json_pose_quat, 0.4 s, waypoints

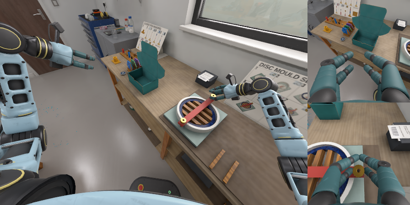R 620 -293 122, 50 50 -71, 71 -70 0, 0, tips 19 -5 130, 19 8 130, -19 20 131, -19 -21 131. L 521 349 333, 72 -26 -64, -35 -94 0, 24, tips 19 20 131, 19 -20 131, -19 -20 131, -19 20 131. Base. Camera 131 9 557, 65 8 -76, 12 -99 0
{"right": {"position": [0.620, -0.293, 0.122], "rotation": [0.148, -0.853, -0.356, -0.353], "gripper": 0.000, "thumb": [0.019, -0.005, 0.130], "index": [0.019, 0.008, 0.130], "middle": [-0.019, 0.020, 0.131], "ring": [-0.019, -0.021, 0.131]}, "left": {"position": [0.521, 0.349, 0.333], "rotation": [0.073, 0.892, -0.161, 0.417], "gripper": 0.024, "thumb": [0.019, 0.020, 0.131], "index": [0.019, -0.020, 0.131], "middle": [-0.019, -0.020, 0.131], "ring": [-0.019, 0.020, 0.131]}, "base": [0.000, 0.000, 0.000]}

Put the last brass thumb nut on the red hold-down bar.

{"right": {"position": [0.620, -0.293, 0.112], "rotation": [0.148, -0.853, -0.355, -0.351], "thumb": [0.019, -0.003, 0.130], "index": [0.019, 0.004, 0.129], "middle": [-0.019, 0.015, 0.129], "ring": [-0.019, -0.017, 0.130]}}
